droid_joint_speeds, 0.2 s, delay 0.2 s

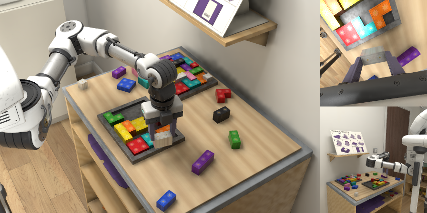R joints -50 98 80 127 -102 -93 26, 606 -92 122, 1 -1 -100, 97 -24 1, 54. Torso joints 641. Base. Camera 148 -792 953, 41 64 -65, 84 -54 0

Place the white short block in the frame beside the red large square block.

[-0.57, -0.06, 0.01, 0.16, 0.05, 0.03, 0.03, 0.61, -0.003, 0.000, 0.000, 0.00]
